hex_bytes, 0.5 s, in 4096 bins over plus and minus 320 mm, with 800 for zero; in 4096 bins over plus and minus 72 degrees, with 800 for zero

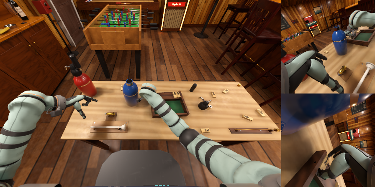R 93 535 392, 42 91 3, -5 -1 100, 30, tips 13 10 104, 13 67 106, 5 38 52. L -256 428 228, 40 91 -12, -29 0 -96, 61, tips 13 11 103, 13 -89 104, 5 -37 62. Base. Head 0 46. Camera 581, 0 80 60, 100 0 0

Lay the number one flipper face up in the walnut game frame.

8157FA80580080080098B7F87A88067F7858807800800800800800800800800800405800800800800800800800800800800800800800800
